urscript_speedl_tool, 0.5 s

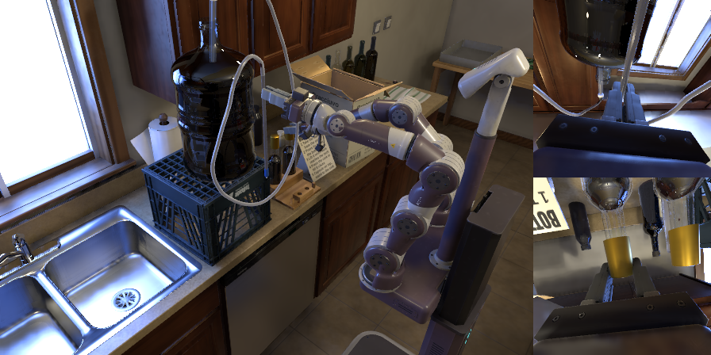R 88 824 1530, -75 35 56, -59 1 -80, 35. L -1 471 1079, -85 -17 50, -51 1 -86, 9. Base. Camera 2012, -1 57 82, 100 1 0

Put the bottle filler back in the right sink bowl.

speedl(in_tool([0.007, 0.000, -0.022, 0.00, 0.00, 0.00]), a=5) # right
rq_move(109) # right
speedl(in_tool([0.000, 0.000, 0.001, 0.00, 0.00, 0.00]), a=5) # left
rq_move(255) # left
set_base([0.000, 0.000, 0.000])
